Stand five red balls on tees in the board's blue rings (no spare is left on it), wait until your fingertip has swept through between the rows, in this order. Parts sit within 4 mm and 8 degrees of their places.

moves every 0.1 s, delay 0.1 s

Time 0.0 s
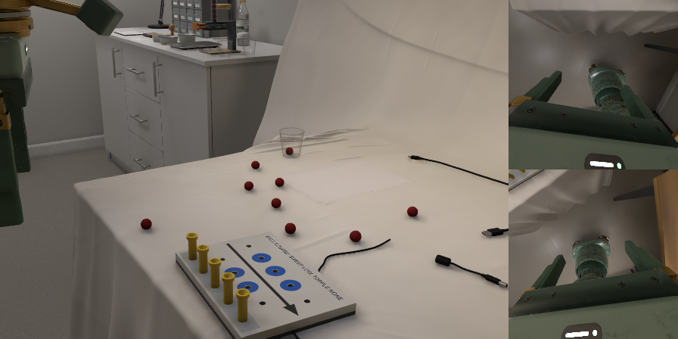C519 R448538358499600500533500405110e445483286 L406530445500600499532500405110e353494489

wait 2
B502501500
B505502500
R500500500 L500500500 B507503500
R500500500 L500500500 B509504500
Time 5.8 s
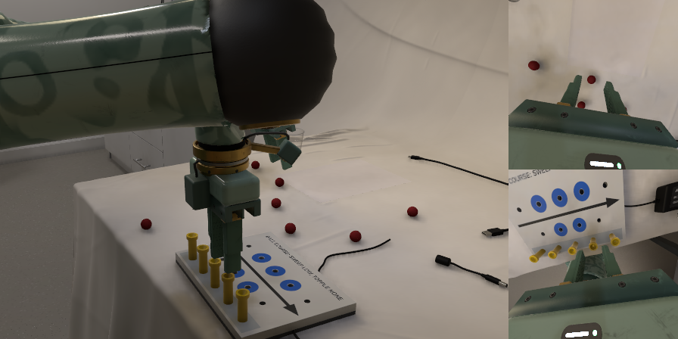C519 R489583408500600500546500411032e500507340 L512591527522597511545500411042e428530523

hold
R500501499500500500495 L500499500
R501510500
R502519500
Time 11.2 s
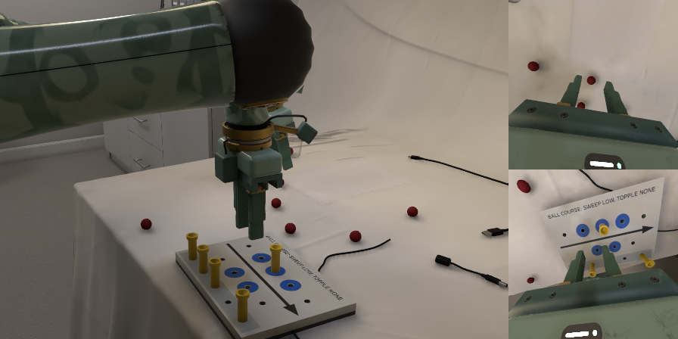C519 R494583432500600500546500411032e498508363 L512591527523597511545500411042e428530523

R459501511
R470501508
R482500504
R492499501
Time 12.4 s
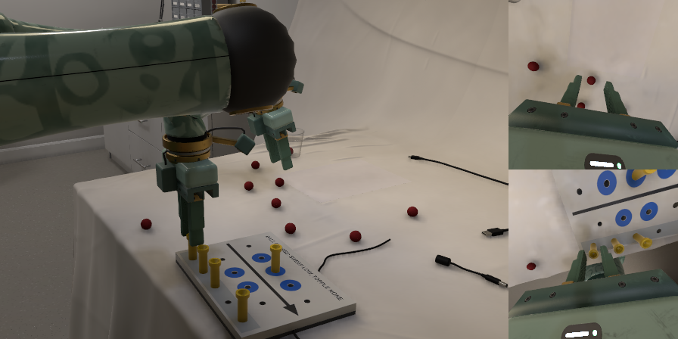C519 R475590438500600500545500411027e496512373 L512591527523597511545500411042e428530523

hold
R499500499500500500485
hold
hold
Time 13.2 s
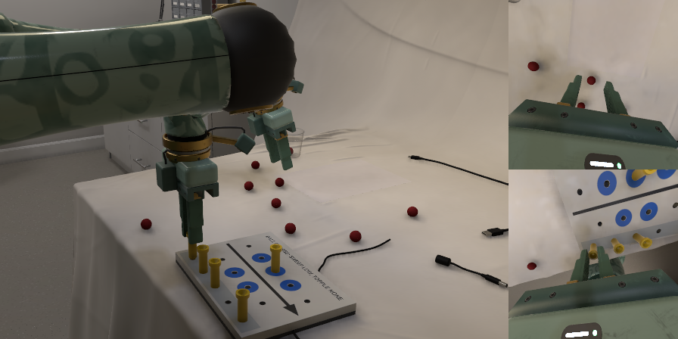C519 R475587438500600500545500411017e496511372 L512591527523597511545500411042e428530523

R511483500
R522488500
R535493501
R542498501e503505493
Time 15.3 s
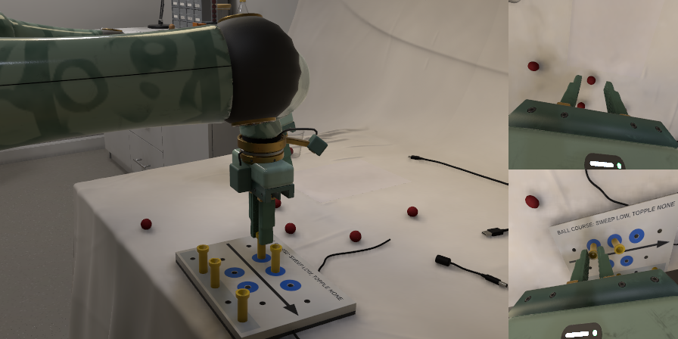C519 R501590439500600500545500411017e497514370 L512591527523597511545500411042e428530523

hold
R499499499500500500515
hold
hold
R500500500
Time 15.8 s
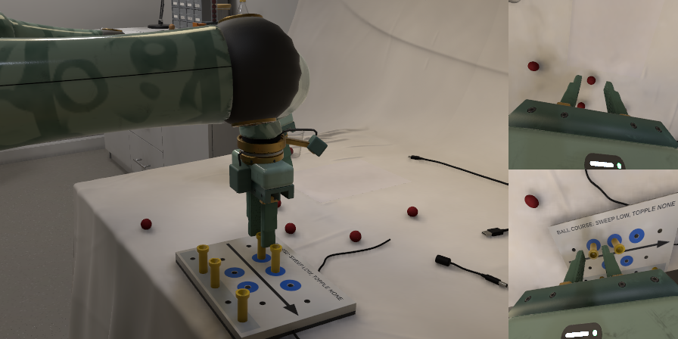C519 R501590439500600500545500411032e497514370 L512591527523597511545500411042e428530523

R500494500
R499484499
R492481496
R480487490
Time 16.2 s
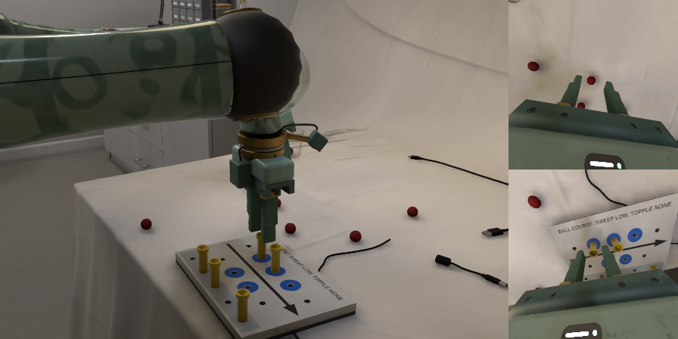C519 R501587439500600500545500411032e497512369 L512591527523597511545500411042e428530523

R469493484
R461498479
R461500479
R469501484
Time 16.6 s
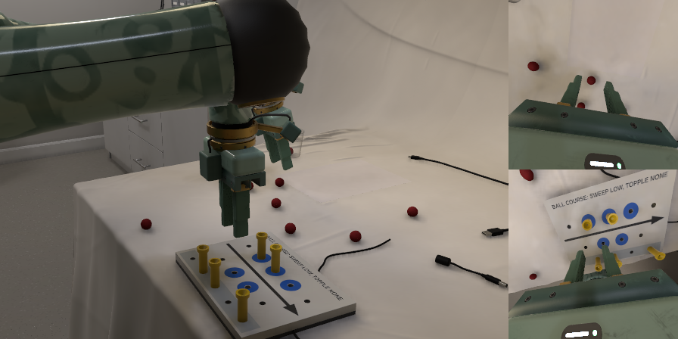C519 R486583431500600500545500411032e498508362 L512591527523597511545500411042e428530523

R481501490
R491501496
R497500499
hold
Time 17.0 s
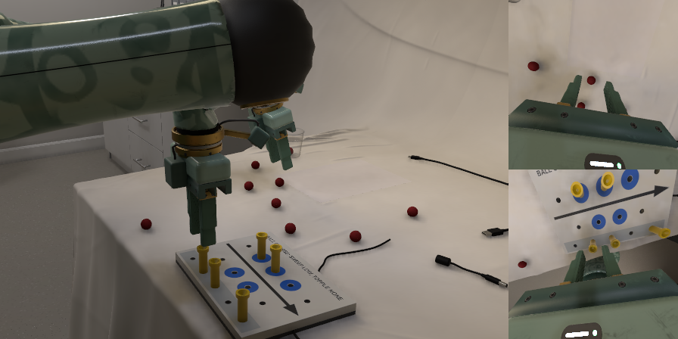C519 R480584428500600500545500411032e499508361 L512591527523597511545500411042e428530523

hold
R500508500500499500495
R500516500
R500514500
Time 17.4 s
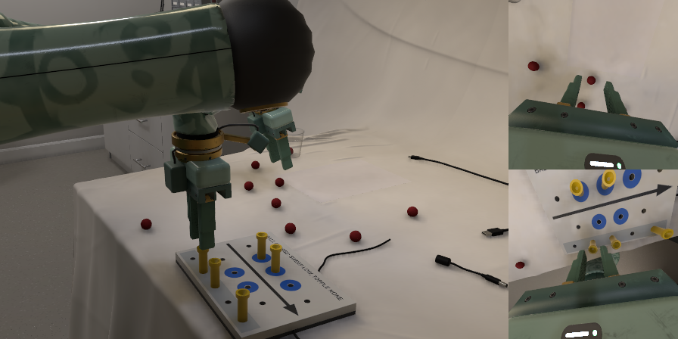C519 R480586428500600500546500411027e499509362 L512591527523597511545500411042e428530523

R500508500
hold
hold
R500499499500500500485
hold
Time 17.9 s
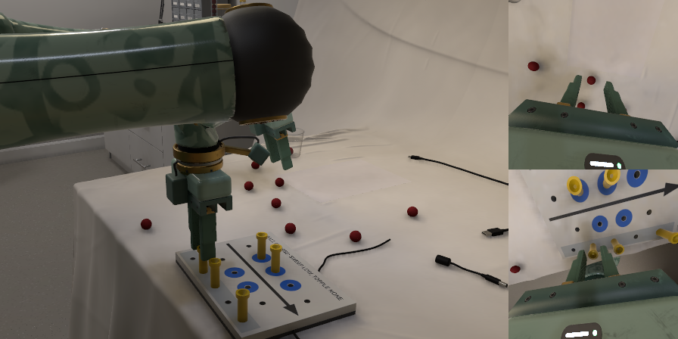C519 R480590428500600500546500411027e499512362 L512591527523597511545500411042e428530523

R499500500
hold
R499498500
R500488500501500500494
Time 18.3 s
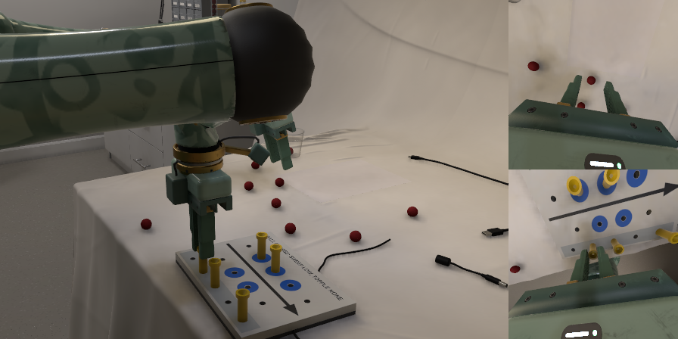C519 R480590428500600499546500411017e499511362 L512591527523597511545500411042e428530523

R503479500
R513480499
R524487499
R525499498
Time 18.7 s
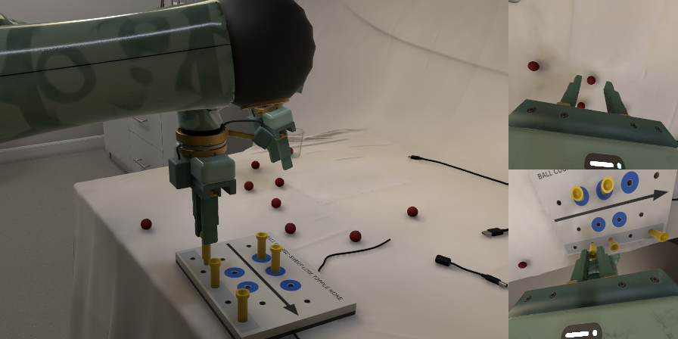C519 R484582428500600500546500411017e499507359 L512591527523597511545500411042e428530523

R520508498
R511509499
R503506500
hold
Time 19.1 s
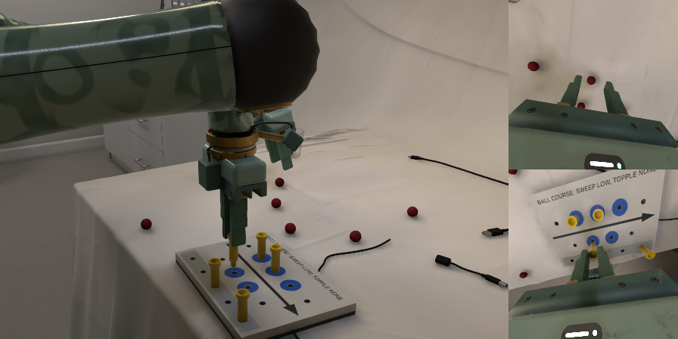C519 R491585427500600500546501411017e499509358 L512591527523597511545500411042e428530523

hold
hold
R500502500
R501505500
R500506500
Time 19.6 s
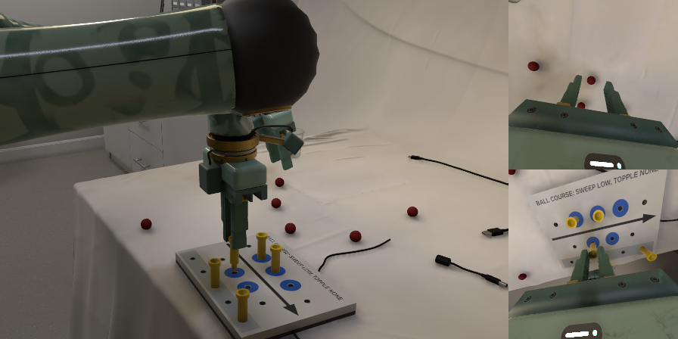C519 R491586427500600500546500411017e499510359 L512591527523597511545500411042e428530523

R499506500
R499507500
R500506500
R500503500
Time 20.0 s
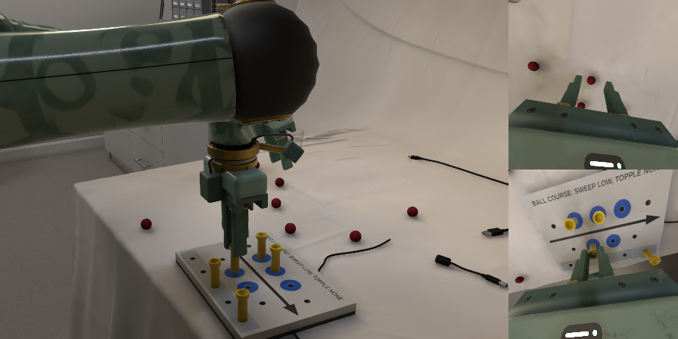C519 R491589427500600500546500411017e499511359 L512591527523597511545500411042e428530523

hold
hold
R499500499500500500515
hold
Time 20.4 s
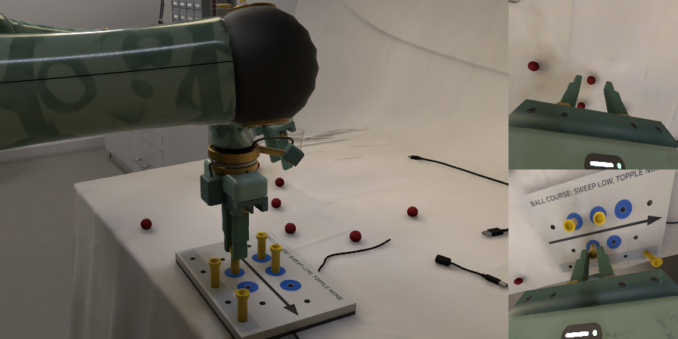C519 R491590427500600500546500411017e499512359 L512591527523597511545500411042e428530523

hold
hold
hold
hold
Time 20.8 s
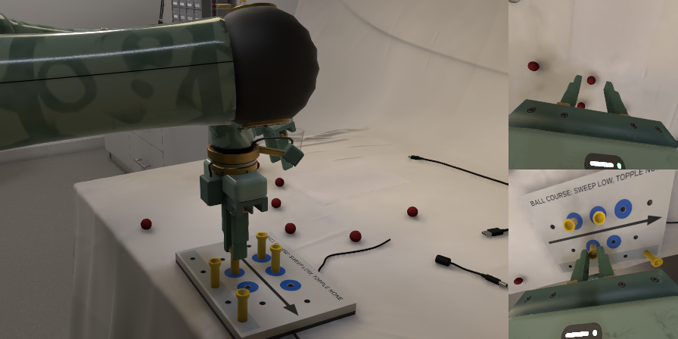C519 R491590427500600500546500411027e499512359 L512591527523597511545500411042e428530523

R500500500
hold
R499494500
R499485499
R495482493
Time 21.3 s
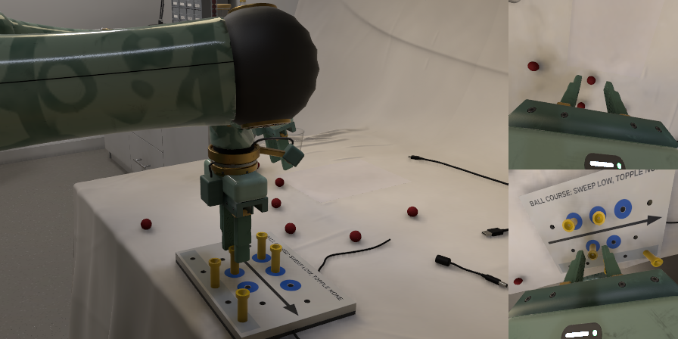C519 R491588427500600500546500411032e499510359 L512591527523597511545500411042e428530523

R488487484
R485494479
R485499480
R489500486
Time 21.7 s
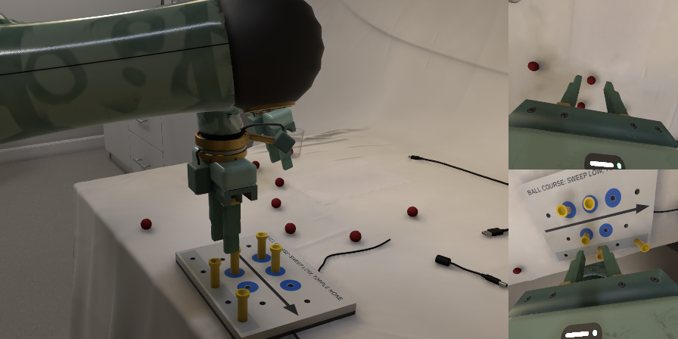C519 R486584420500600501546501411032e500507352 L512591527523597511545500411042e428530523

R495500493e501504494
hold
hold
hold
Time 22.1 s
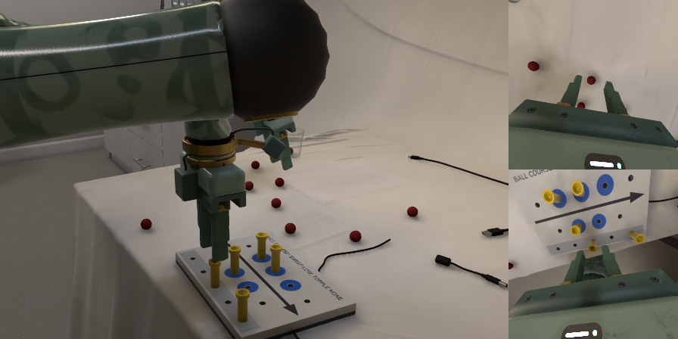C519 R485584418500600500546500411032e500508350 L512591527523597511545500411042e428530523

R500508501500501500495
R500516502
R500514501
R500507500
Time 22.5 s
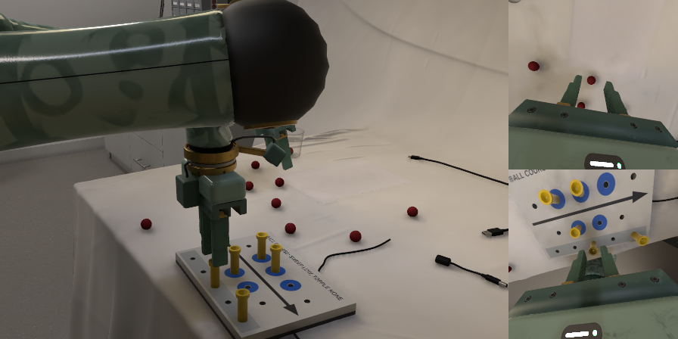C519 R485588418500600500545500411027e500510351 L512591527523597511545500411042e428530523

R499503499
hold
hold
R500499500500500500485
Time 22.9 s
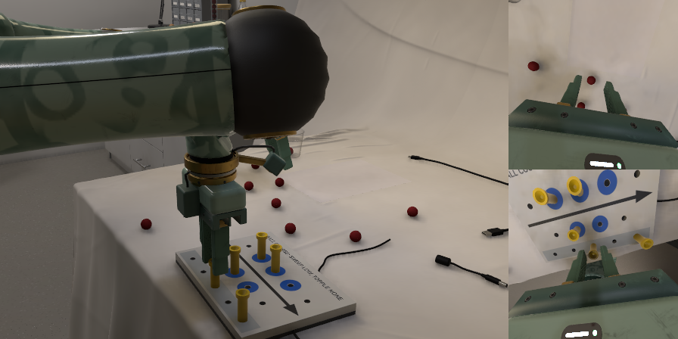C519 R485590418500600500545500411027e500512351 L512591527523597511545500411042e428530523

hold
hold
R499500500
R499498500500499500495
R500488500
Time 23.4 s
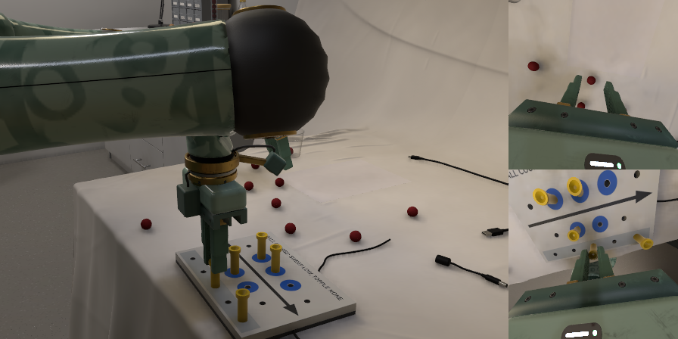C519 R485590418500600500545500411017e500511351 L512591527523597511545500411042e428530523

R502479500
R513480499
R524488498
R526499499
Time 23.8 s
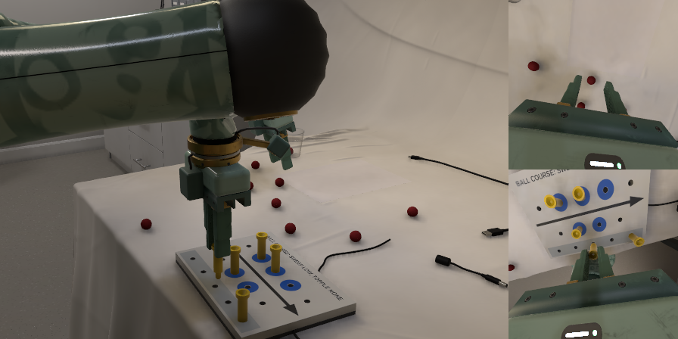C519 R489582418500600500546501411017e500507349 L512591527523597511545500411042e428530523

R520507499
R511508499
R503506500500501499500
hold
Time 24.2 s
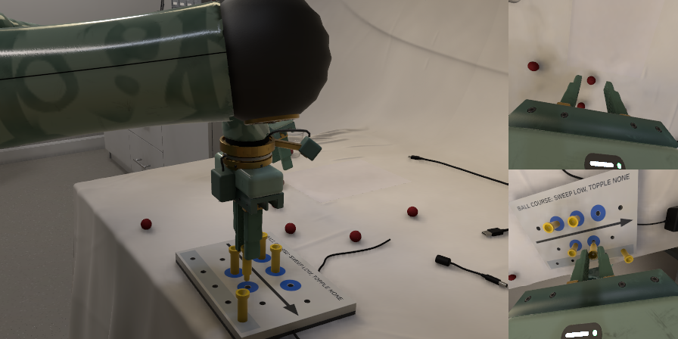C519 R496585418499600500546501411017e500508349 L512591527523597511545500411042e428530523

hold
hold
R499502500
R499504500
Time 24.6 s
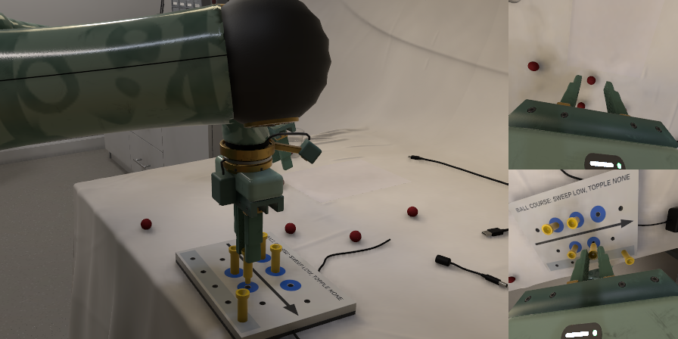C519 R496586418500600500545500411017e500509349 L512591527523597511545500411042e428530523

R500506500
R500506500
R499506500
R499506499
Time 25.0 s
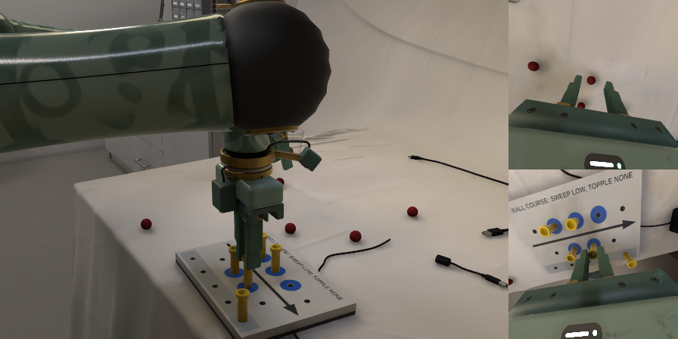C519 R496588418500600500545500411017e500510349 L512591527523597511545500411042e428530523

R500504499
hold
hold
R499500500500500500515
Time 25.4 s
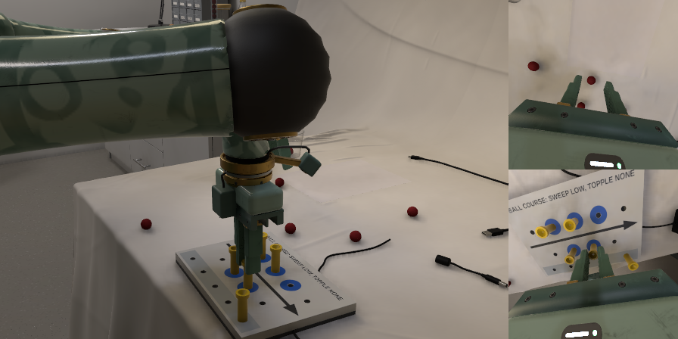C519 R496590418500600500545500411017e500511349 L512591527523597511545500411042e428530523

hold
hold
hold
R500497500
R500490499
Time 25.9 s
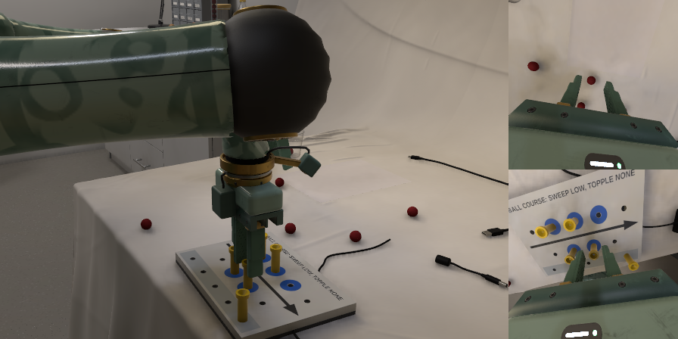C519 R496590418500600500545500411032e500511350 L512591527523597511545500411042e428530523

R499483497
R498484489
R498490479
R498496468
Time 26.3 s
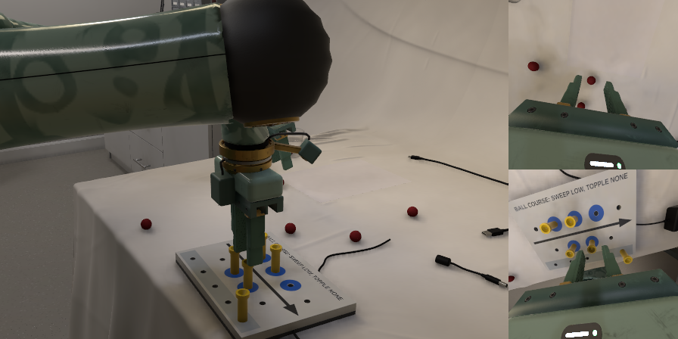C519 R496584415500600500545500411032e500507344 L512591527523597511545500411042e428530523

R497499461
R496500467
R497500477
R499501488499500500500
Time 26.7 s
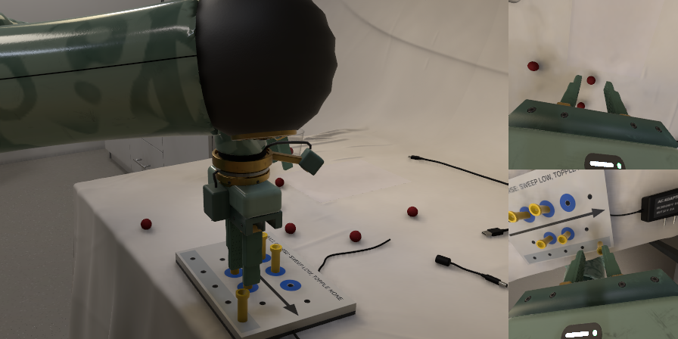C519 R494584400500600501545501411032e498506330 L512591527523597511545500411042e428530523

hold
hold
hold
R499507500500500500495
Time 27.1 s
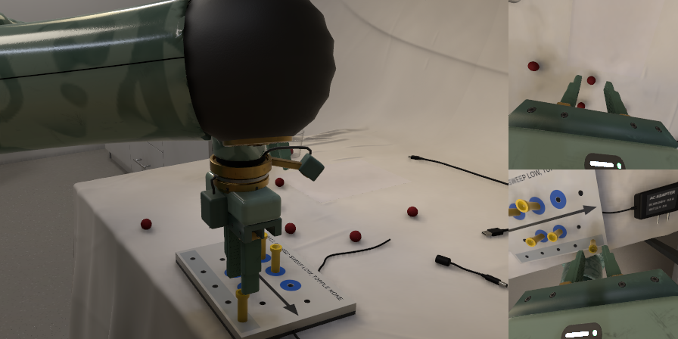C519 R494584398500600500545500411032e498506330 L512591527523597511545500411042e428530523

R499514501
R500513501
R500508500
R499503499
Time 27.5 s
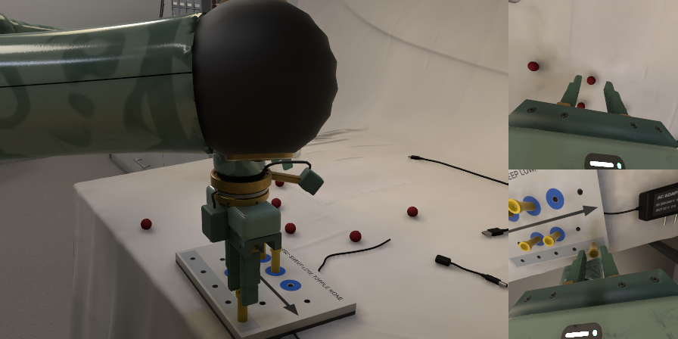C519 R494589399500600500545500411027e499509331 L512591527523597511545500411042e428530523

hold
hold
R500500500500500500485
hold
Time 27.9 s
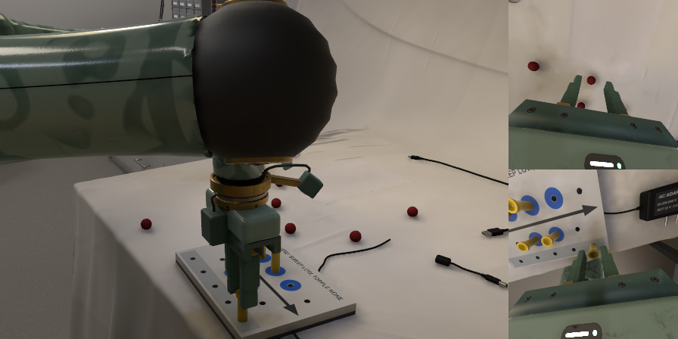C519 R494590399500600500545500411016e499509331 L512591527523597511545500411042e428530523

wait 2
R499498500500500500495
R499490500
R500482501
R504481506
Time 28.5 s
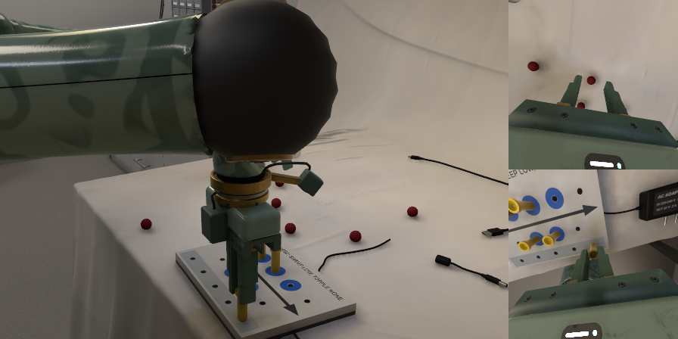C519 R494588399500600500545500411017e499508331 L512591527523597511545500411042e428530523

R510485513
R518491523
R524496531
R527499534
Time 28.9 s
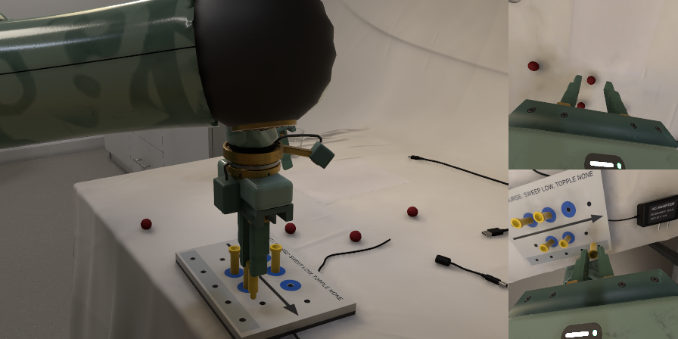C519 R499581405499600500545500411017e499505336 L512591527523597512545500411042e428530523

R525501532
R518506524
R510509514
R504509505
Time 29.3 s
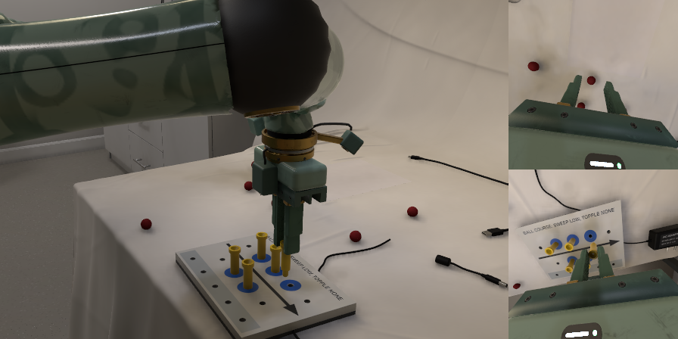C519 R510583418499600500545500411017e500507349 L512591527523597511545500411042e428530523

R501506501
R500503500
hold
hold
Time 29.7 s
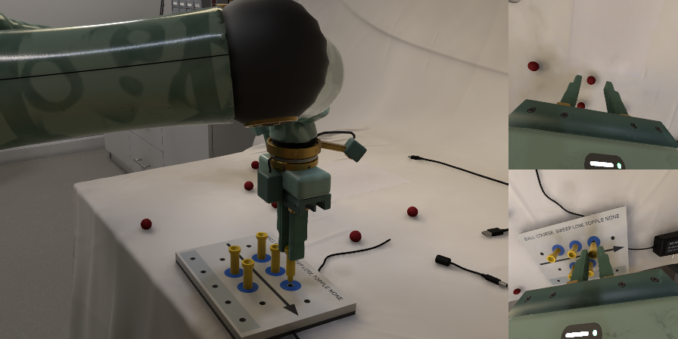C519 R511586419500600500545500411017e500509351 L512591527523597511545500411042e428530523

hold
R500501499 L498509500
R500504499 L497519500500500500490
R500506499 L498522500
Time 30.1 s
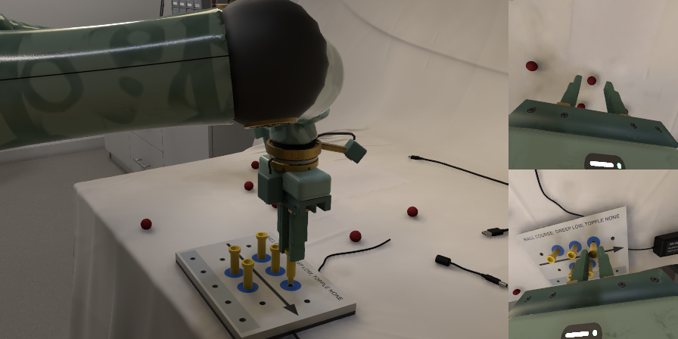C519 R511587419500600500545500411017e500510351 L511595527523597511545500411038e428532523

R499506500 L499518499
R499506500 L499512499
R499506499 L500507500
R499504499 L500504500
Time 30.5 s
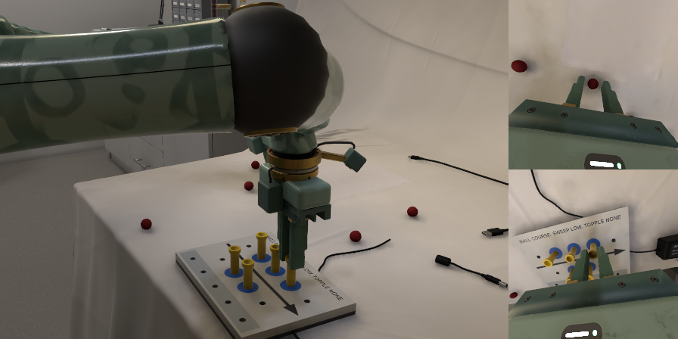C519 R511590419500600500545500411017e500512351 L511602527523597511545500411032e428535522

hold
R500500500500500499504
L499499500500500499479
hold
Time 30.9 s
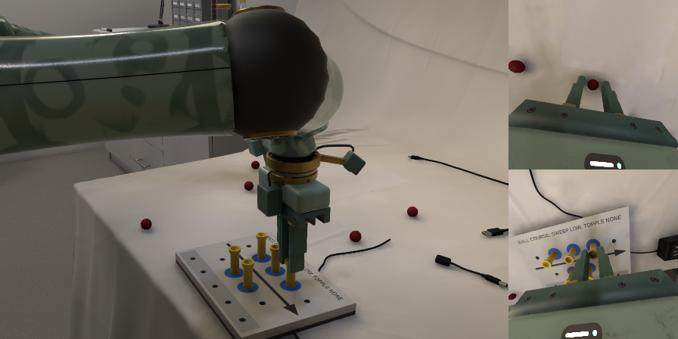C519 R511590419500600500545500411017e500512351 L511602527523597511545500411018e428536522

hold
hold
hold
hold
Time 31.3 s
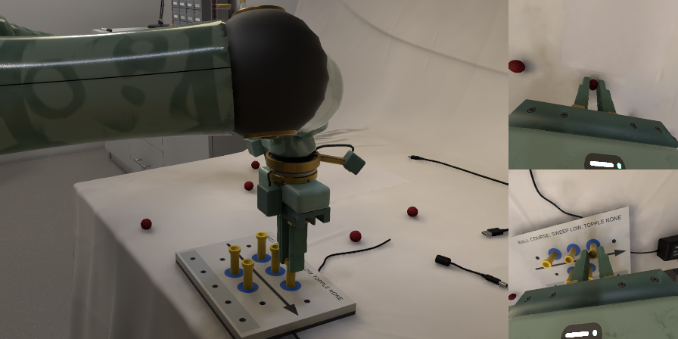C519 R511590419500600500545500411017e500512351 L511602527523597511545500411014e428536522

hold
R499500500500500500515
hold
hold
hold
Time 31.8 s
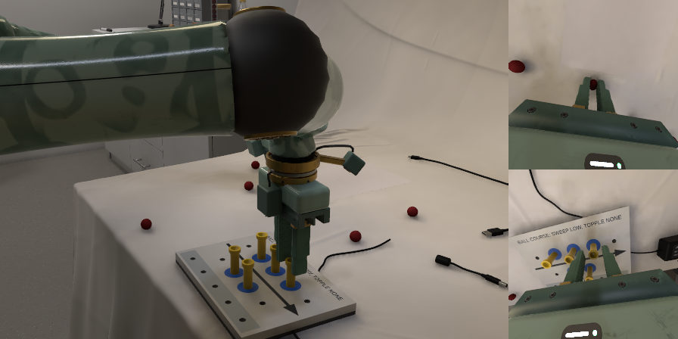C519 R511590419500600500545500411032e500512352 L511602527523597511545500411013e428536522

R500494499 L500491500
R500485497 L500479500
R501482488 L499468496
R504484474 L498460490
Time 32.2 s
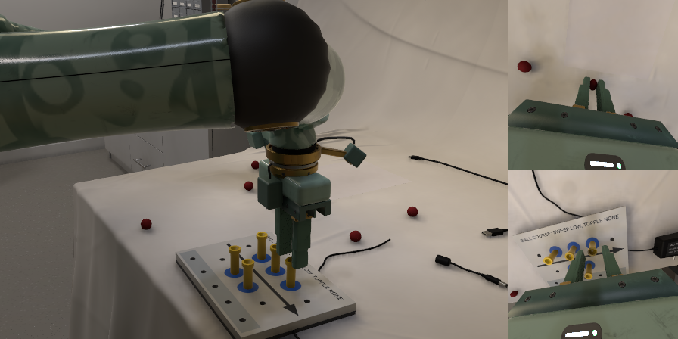C519 R511585417500600500545500411032e500509349 L511594526524596511545500411013e427532524

R506489460500500501468 L499462479500500502500e504479501
R507492452 L499471465499500503500
R507495448 L499482455499500504500
R507495448 L499492450498500504500
